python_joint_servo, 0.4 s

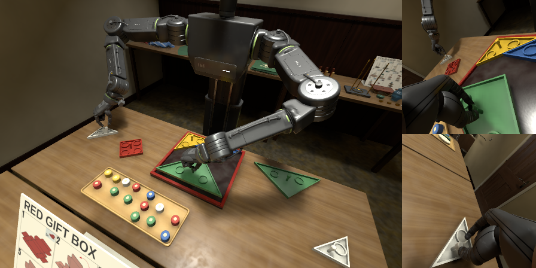R joints 77 81 -118 117 22 -58 106, 413 -419 59, 0 0 -100, 79 -61 0, 7, tips 12 25 104, 13 54 106, 6 36 62, -8 34 56, -18 33 50. L joints 80 37 -111 91 120 -42 -70, 460 79 74, 0 0 -100, 21 98 0, 2, tips 13 -29 104, 13 -49 105, 6 -38 53, -9 -36 47, -18 -35 42. Torso joints 780. Base. Camera 860 266 594, -72 -30 -63, -43 90 7
right.servo_j([1.347, 1.418, -2.057, 2.041, 0.387, -1.017, 1.853])
right.gripper.move(0.007)
right.move_thumb(0.012, 0.025, 0.104)
right.move_index(0.013, 0.054, 0.106)
right.move_middle(0.006, 0.036, 0.062)
right.move_ring(-0.008, 0.034, 0.056)
right.move_little(-0.018, 0.033, 0.050)
left.servo_j([1.403, 0.650, -1.936, 1.586, 2.092, -0.740, -1.216])
left.gripper.move(0.002)
left.move_thumb(0.013, -0.029, 0.104)
left.move_index(0.013, -0.049, 0.105)
left.move_middle(0.006, -0.038, 0.053)
left.move_ring(-0.009, -0.036, 0.047)
left.move_little(-0.018, -0.035, 0.042)
torso.move(0.780)
base.move(0.000, 0.000, 0.000)

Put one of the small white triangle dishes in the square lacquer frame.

right.servo_j([1.297, 1.376, -2.067, 1.990, 0.340, -0.987, 1.913])
right.gripper.move(0.001)
right.move_thumb(0.012, 0.029, 0.104)
right.move_index(0.014, 0.047, 0.105)
right.move_ring(-0.009, 0.034, 0.055)
left.servo_j([1.380, 0.671, -1.940, 1.620, 2.039, -0.666, -1.238])
left.gripper.move(0.000)
left.move_thumb(0.014, -0.041, 0.100)
left.move_index(0.015, -0.039, 0.102)
left.move_middle(0.006, -0.038, 0.052)
